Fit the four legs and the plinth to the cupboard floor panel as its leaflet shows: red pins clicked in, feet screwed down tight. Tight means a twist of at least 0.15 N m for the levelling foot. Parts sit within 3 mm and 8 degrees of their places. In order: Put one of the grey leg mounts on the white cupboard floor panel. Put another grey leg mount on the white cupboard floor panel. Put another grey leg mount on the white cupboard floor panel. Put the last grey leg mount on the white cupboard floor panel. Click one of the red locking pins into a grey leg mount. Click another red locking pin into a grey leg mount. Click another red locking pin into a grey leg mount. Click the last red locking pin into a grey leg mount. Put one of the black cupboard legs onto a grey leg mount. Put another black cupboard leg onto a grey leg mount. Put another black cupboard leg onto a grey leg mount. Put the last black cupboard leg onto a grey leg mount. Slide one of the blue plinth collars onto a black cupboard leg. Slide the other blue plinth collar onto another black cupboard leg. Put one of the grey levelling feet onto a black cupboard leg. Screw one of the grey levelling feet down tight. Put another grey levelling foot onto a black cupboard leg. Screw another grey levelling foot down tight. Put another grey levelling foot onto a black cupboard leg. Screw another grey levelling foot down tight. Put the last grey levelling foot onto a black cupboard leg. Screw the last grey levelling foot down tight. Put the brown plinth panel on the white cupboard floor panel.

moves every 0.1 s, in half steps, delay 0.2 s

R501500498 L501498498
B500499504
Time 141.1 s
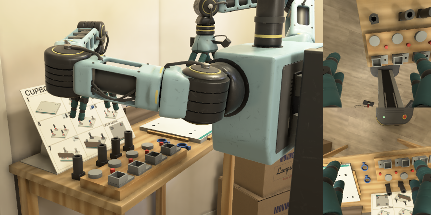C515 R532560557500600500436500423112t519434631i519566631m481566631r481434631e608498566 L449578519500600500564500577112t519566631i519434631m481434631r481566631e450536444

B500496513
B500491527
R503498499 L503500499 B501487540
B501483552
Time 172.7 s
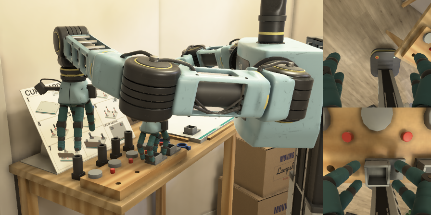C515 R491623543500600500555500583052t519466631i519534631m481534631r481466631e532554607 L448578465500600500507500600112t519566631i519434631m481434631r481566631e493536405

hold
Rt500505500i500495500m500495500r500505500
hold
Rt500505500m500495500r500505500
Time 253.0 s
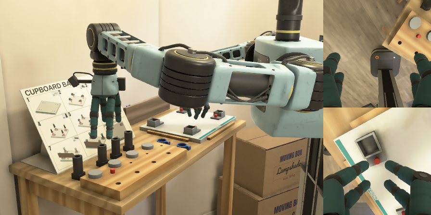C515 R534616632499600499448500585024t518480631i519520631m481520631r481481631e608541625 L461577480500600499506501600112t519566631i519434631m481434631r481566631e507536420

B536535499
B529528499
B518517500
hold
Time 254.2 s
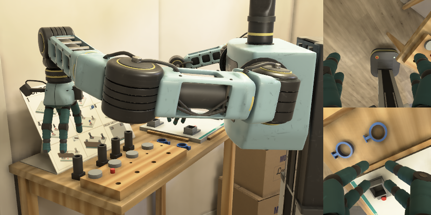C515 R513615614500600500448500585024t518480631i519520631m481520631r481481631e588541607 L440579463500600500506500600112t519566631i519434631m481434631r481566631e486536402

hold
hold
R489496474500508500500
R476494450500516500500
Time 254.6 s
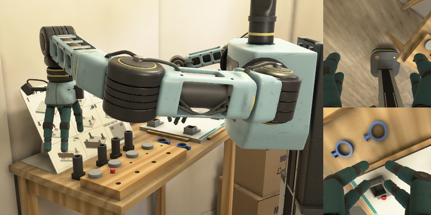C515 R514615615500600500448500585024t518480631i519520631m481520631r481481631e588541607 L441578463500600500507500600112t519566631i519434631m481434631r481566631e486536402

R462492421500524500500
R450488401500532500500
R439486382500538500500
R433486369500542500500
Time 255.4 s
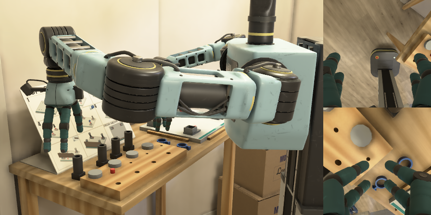C515 R496612583500600501482499598024t518480631i519520631m481520631r481481631e568544613 L441578463500600500507500600112t519566631i519434631m481434631r481566631e486536402

R429486357497548501500e337512471
R429484357497548501500e340508453
R427484358500548500500
R428488358499546502500
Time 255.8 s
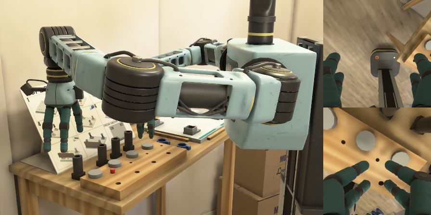C515 R483610558500600500510500599024t518480631i519520631m481520631r481481631e542548612 L441578463500600500507500600112t519566631i519434631m481434631r481566631e486536402

R431498364499544502500
R437510375499542502500
R448528396499538502500
R461546423499532502500
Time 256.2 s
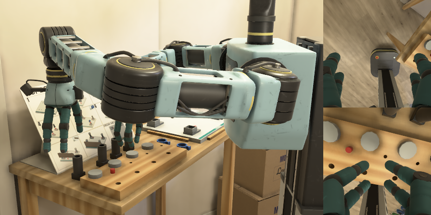C515 R470609534501600501537499593024t518480631i519520631m481520631r481481631e515549599 L441578463500600500507500600112t519566631i519434631m481434631r481566631e486536402

R477556455499522504500
R491554479499514504500
R497536497
R501518503
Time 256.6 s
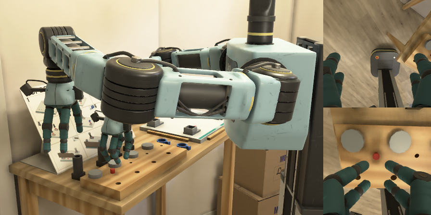C515 R464617520501600501553499585024t518480631i519520631m481520631r481481631e503553586 L441578463500600500507500600112t519566631i519434631m481434631r481566631e486536402

hold
hold
hold
hold
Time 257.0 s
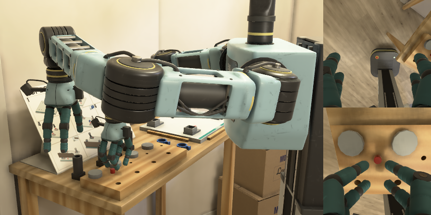C515 R464620520500600500555500584024t518480631i519520631m481520631r481481631e503556585 L441578463500600500507500600112t519566631i519434631m481434631r481566631e486536402

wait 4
R504506501
R503514503498502499500e500500500
R504524501
R504526501
R504524501
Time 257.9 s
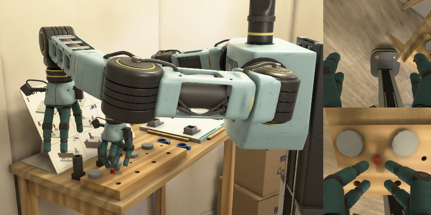C515 R464621521500600500555500583024t518480631i519520631m481520631r481481631e503556586 L441578463500600500507500600112t519566631i519434631m481434631r481566631e486536402

R502518501
R500510500
hold
R503500499
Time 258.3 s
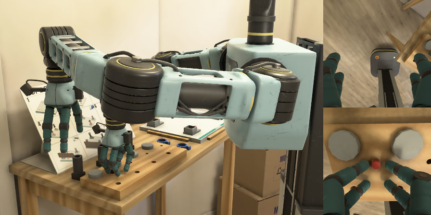C515 R464626521500600499556500583024t518480631i519520631m481520631r481481631e503557586 L441578463500600500507500600112t519566631i519434631m481434631r481566631e486536402

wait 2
Rt500505500i500496500m500496500r500504500
hold
Rt500505500m500496500
Rt500505500i500496500m500496500r500504500
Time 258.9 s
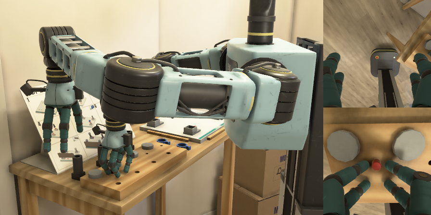C515 R464626521500600499556500583022t518481631i519520631m481519631r481481631e503557585 L441578463500600500507500600112t519566631i519434631m481434631r481566631e486536402

Rt500505500m500496500
Rt500501500i500496500m500496500r500504500
Rt500499500i500501501m500496501r500504501
Ri500501500m500496500
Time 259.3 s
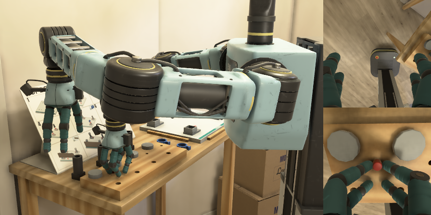C515 R464626521500600499556500583012t518487631i519515631m481514631r481486631e503557585 L441578463500600500507500600112t519566631i519434631m481434631r481566631e486536402

Rm500495500r500504500
Rm500495500r500505500
Rm500495500r500506500
Rm500496500r500505500
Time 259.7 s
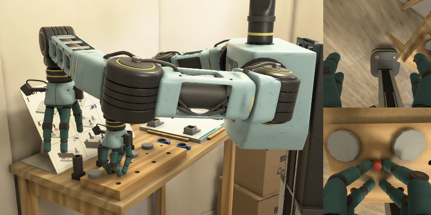C515 R464626521500600499556500583014t518485631i519516631m481510631r481489631e503557585 L441578463500600500507500600112t519566631i519434631m481434631r481566631e486536402

Rt500510496i500487495m500488494r500512494
Rt500519491i500473487m500475484r500525484
Rt500525486i500464478m500466474r500534474
Rr500532475
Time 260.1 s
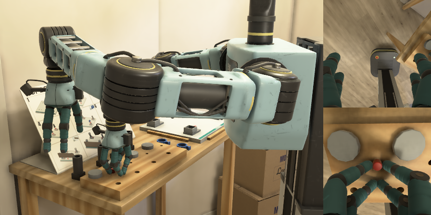C515 R464626521500600499556500583012t518487631i519515631m481506631r481494632e503557585 L441578463500600500507500600112t519566631i519434631m481434631r481566631e486536402

R502494501t500523488r500532476
R502472501
R502446505500498500500
R508420524502492501500
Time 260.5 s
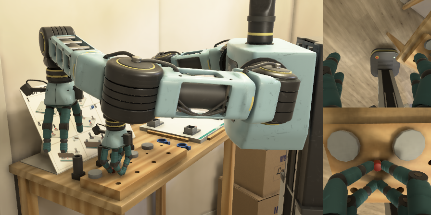C515 R464626521500600499556500583008t518489630i519513630m481505630r481495630e503557585 L441578463500600500507500600112t519566631i519434631m481434631r481566631e486536402

R516410551501482498500
R525416591501474498500
R534432623501470498500
R538454646501468498500
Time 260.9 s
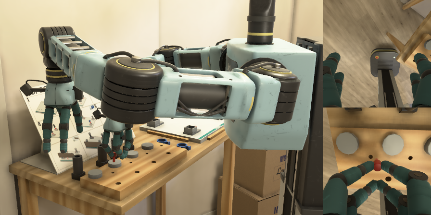C515 R465613526500600500550500587007t518489630i519513630m481505630r481495630e505552590 L441578463500600500507500600112t519566631i519434631m481434631r481566631e486536402

R541470653501468498500
R542484656501468498500
R542490656503468499500
R542492658503466499500
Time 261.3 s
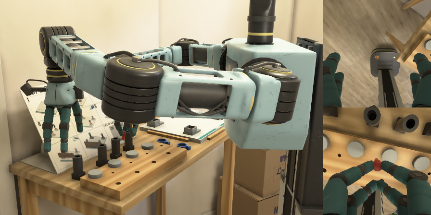C515 R471605551500600499533501594007t518489630i519513630m481505630r481495630e523548604 L441578463500600500507500600112t519566631i519434631m481434631r481566631e486536402

R542492656503466499500
R544490657501466498500
R542490656500468500500
R542490658502468501500
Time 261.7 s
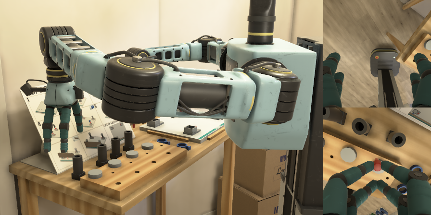C515 R478603579500600499513501599007t518489630i519513630m481505630r481495630e545546613 L441578463500600500506500600112t519566631i519434631m481434631r481566631e486536402

R542492658503468499500
R544492659503466499500e550498498
R544490659503468499500e537502499
R544490657502468501500e524502499
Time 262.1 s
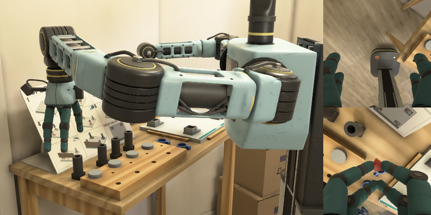C515 R485602607500600499494501600007t518489630i519513630m481505630r481495630e561544614 L441578463500600500506500600112t519566631i519434631m481434631r481566631e486536402

R542490656502468501500e508500501
R542498656503466499500e493500502
R541508653504466500500e480502503
R539532637504468500500e469504503
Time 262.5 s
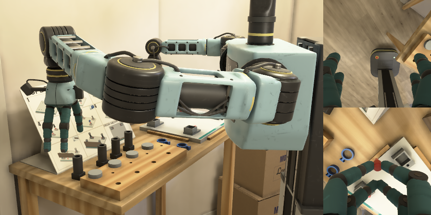C515 R493600634500600498474502597007t518489630i519513630m481505630r481495630e566544613 L441578463500600500507500600112t519566631i519434631m481434631r481566631e486536402

R533558614504470501500
R523580573504474501500
R514590536504478500500
R507580509504484500500
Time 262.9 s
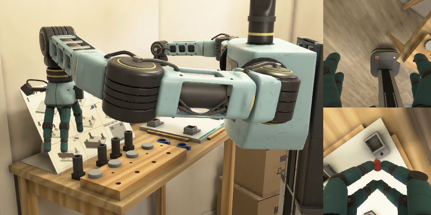C515 R499607658500600498456502590007t518489630i519513630m481505630r481495630e562545614 L441578463500600500507500600112t519566631i519434631m481434631r481566631e486536402

R502564501
R503538499
hold
hold
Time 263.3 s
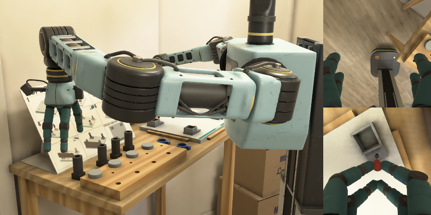C515 R499621660501600500448501586007t518489630i519513630m481505630r481495630e558546614 L441578463500600500507500600112t519566631i519434631m481434631r481566631e486536402

hold
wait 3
R501496496
R500496494t500521489i500466477
hold
